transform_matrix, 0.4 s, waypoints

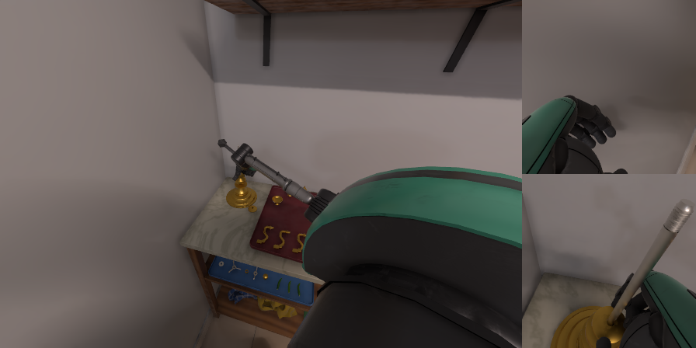R 592 -469 128, 34 16 -93, 26 -96 -7, 22, tips 18 22 106, 17 72 108, 6 45 63, -10 43 56, -22 42 51. L 268 230 -13, -3 4 -100, -100 5 3, 39, tips 15 -20 124, 21 -74 125, 4 -74 126, -12 -75 122, -28 -76 109. Base. Head -46 34. Camera 71 -63 602, 57 -59 -57, -72 -70 1
right matrix: 0.904 0.260 0.338 0.592 0.218 -0.963 0.158 -0.469 0.367 -0.069 -0.928 0.128; gripper: 0.022; thumb: 0.018 0.022 0.106; index: 0.017 0.072 0.108; middle: 0.006 0.045 0.063; ring: -0.010 0.043 0.056; little: -0.022 0.042 0.051
left matrix: -0.046 -0.998 -0.032 0.268 -0.998 0.045 0.043 0.230 -0.042 0.034 -0.999 -0.013; gripper: 0.039; thumb: 0.015 -0.020 0.124; index: 0.021 -0.074 0.125; middle: 0.004 -0.074 0.126; ring: -0.012 -0.075 0.122; little: -0.028 -0.076 0.109
base: 0.000 0.000 0.000
head: -0.799 0.595

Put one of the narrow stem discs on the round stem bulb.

right matrix: 0.905 0.260 0.336 0.592 0.218 -0.963 0.158 -0.469 0.365 -0.070 -0.929 0.126; gripper: 0.025; thumb: 0.018 0.019 0.106; index: 0.017 0.074 0.109; middle: 0.006 0.044 0.063; little: -0.021 0.041 0.052
left matrix: -0.047 -0.998 -0.033 0.268 -0.998 0.045 0.043 0.230 -0.042 0.034 -0.999 -0.013; thumb: 0.015 -0.019 0.124; middle: 0.004 -0.074 0.125; little: -0.027 -0.077 0.109
